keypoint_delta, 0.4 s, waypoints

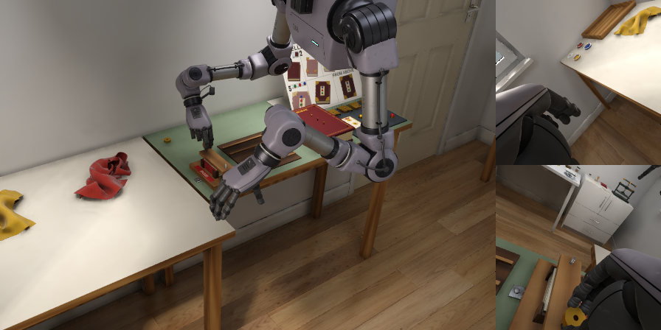R -106 943 1554, 11 99 -1, 34 -5 -94, 19, tips 15 27 124, 22 61 126, 5 62 125, -12 42 56, -28 40 51. L 7 767 986, 0 100 0, 94 0 34, 96, tips 15 12 123, 26 -105 124, 5 -106 125, -16 -106 122, -40 -102 103. Base. Camera 1039, 2 55 83, 100 -4 0

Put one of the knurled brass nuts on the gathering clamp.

R502513499505500487494501515t502523493i499488496m500490495r500500501l500500500 L500500500t500500500 B500500500
